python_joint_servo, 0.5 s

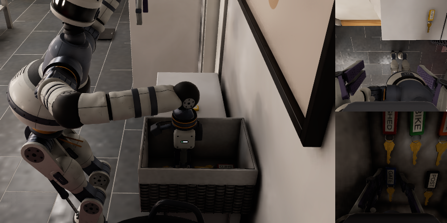R joints 158 63 48 83 -67 -92 12, 427 -418 25, 0 7 -100, 2 -100 -7, 39. L joints 162 31 97 94 -41 -115 77, 279 122 247, 0 0 -100, 0 -100 0, 120. Torso joints 382. Camera 397 -1215 725, -1 83 -55, 100 2 0
right.servo_j([2.749, 1.097, 0.836, 1.454, -1.175, -1.600, 0.216])
right.gripper.move(0.039)
left.servo_j([2.826, 0.542, 1.688, 1.634, -0.713, -2.009, 1.343])
left.gripper.move(0.120)
torso.move(0.382)

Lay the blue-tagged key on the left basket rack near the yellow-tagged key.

right.servo_j([2.748, 1.098, 0.835, 1.456, -1.176, -1.597, 0.217])
right.gripper.move(0.001)
